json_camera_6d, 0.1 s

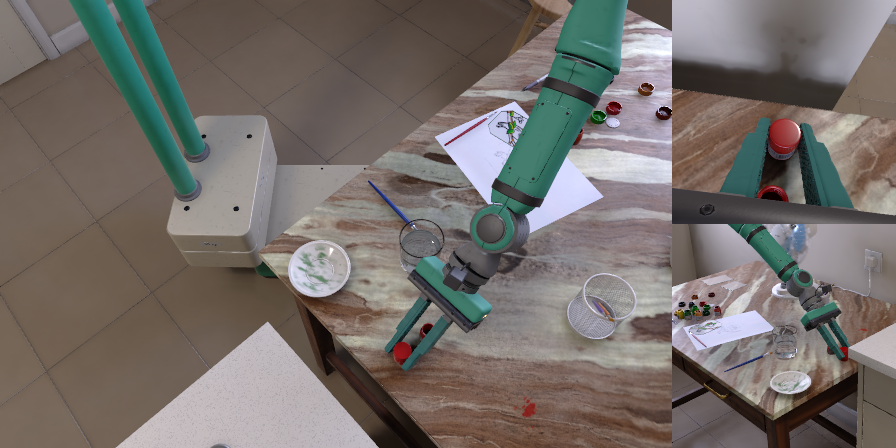R 111 222 933, -51 78 36, -66 -62 43, 30. Camera 944, -7 -52 -85
{"arm": {"position": [0.111, 0.222, 0.933], "rotation": [-0.558, 0.017, -0.830, -0.657, -0.620, 0.429], "gripper": 0.030}}

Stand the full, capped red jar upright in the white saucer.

{"arm": {"position": [0.112, 0.219, 0.930], "rotation": [-0.555, 0.019, -0.831, -0.661, -0.617, 0.427], "gripper": 0.025}}
